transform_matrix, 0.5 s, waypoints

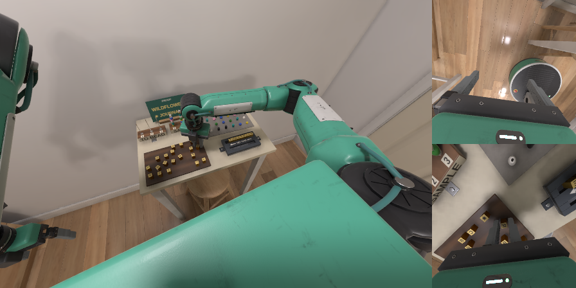R 509 -118 39, 0 -1 -100, -58 -81 1, 20. L 344 420 33, 0 0 -100, 0 -100 0, 110. Base. Head -24 53. Camera 123 -31 560, 54 -25 -80, -41 -91 0
right matrix: 0.814 -0.580 -0.001 0.509 -0.580 -0.814 -0.007 -0.118 0.004 0.006 -1.000 0.039; gripper: 0.020
left matrix: 1.000 0.000 -0.002 0.344 0.000 -1.000 0.000 0.420 -0.002 0.000 -1.000 0.033; gripper: 0.110
base: 0.000 0.000 0.000
head: -0.425 0.926

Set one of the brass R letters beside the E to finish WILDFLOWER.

right matrix: 0.815 -0.580 0.000 0.509 -0.580 -0.815 -0.006 -0.118 0.004 0.005 -1.000 0.034; gripper: 0.000
left matrix: 1.000 0.000 -0.001 0.344 0.000 -1.000 0.000 0.421 -0.001 0.000 -1.000 0.033
